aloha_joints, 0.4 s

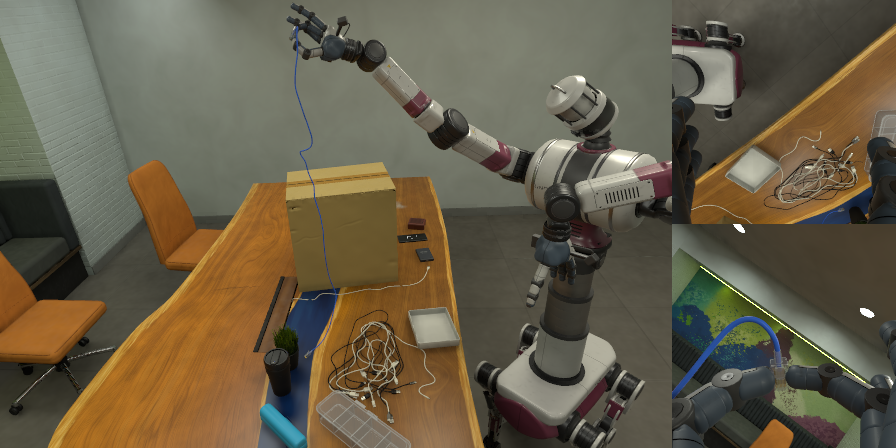R joints 119 9 -137 37 -30 34 -163, 690 -568 1824, 84 -42 34, -54 -55 64, 7, tips 0 -16 129, 23 78 145, 0 9 131, -23 77 145. L joints 133 25 53 102 127 71 58, 480 120 1222, 0 0 -100, 100 0 0, 126, tips 0 76 145, 23 -74 147, 0 -74 147, -23 -74 147. Torso joints 351. Camera 1423 537 1915, -53 -71 -46, -77 63 -8
[2.330, 0.439, 0.926, 1.785, 2.210, 1.232, 1.008, 1.00, 0.000, 0.076, 0.145, 0.023, -0.074, 0.147, 0.000, -0.074, 0.147, -0.023, -0.074, 0.147, 2.077, 0.157, -2.393, 0.643, -0.521, 0.591, -2.841, 0.06, 0.000, -0.016, 0.129, 0.023, 0.078, 0.145, 0.000, 0.009, 0.131, -0.023, 0.077, 0.145, 0.351]

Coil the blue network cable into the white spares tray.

[2.329, 0.439, 0.926, 1.785, 2.210, 1.232, 1.008, 1.00, 0.000, 0.076, 0.145, 0.023, -0.074, 0.147, 0.000, -0.074, 0.147, -0.023, -0.074, 0.147, 2.135, 0.098, -2.139, 0.644, -0.715, 0.551, -2.151, 0.00, 0.000, -0.009, 0.125, 0.023, 0.077, 0.145, 0.000, -0.003, 0.124, -0.023, 0.077, 0.145, 0.351]
